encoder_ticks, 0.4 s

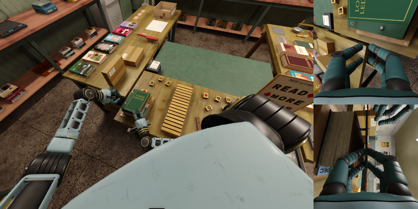R joints -7 9 -51 81 85 60 -70, 443 -74 115, 98 -14 -11, 11 -1 99, 0, tips 19 -5 130, 19 8 131, -19 7 131, -19 -7 130. L joints 41 10 -43 62 -125 59 160, 596 3 148, 27 -54 -80, -63 52 -57, 11, tips 19 13 131, 19 -14 131, -19 -14 131, -19 14 131. Torso joints 916. Base. Head -30 60. Camera 111 -33 739, 43 -25 -87, -50 -87 0
1966,2155,1464,2975,3019,2730,1250,0,19,-5,130,19,8,131,-19,7,131,-19,-7,130,2513,2161,1557,2751,628,2715,3869,11,19,13,131,19,-14,131,-19,-14,131,-19,14,131,916,0,0,2048,1706,2730

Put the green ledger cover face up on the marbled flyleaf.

1956,2157,1475,3001,3046,2713,1216,0,19,22,112,19,-33,95,-19,-34,96,-19,32,97,2514,2161,1557,2751,628,2715,3869,11,19,14,131,19,-14,131,-19,-14,131,-19,14,131,916,0,0,2048,1707,2730
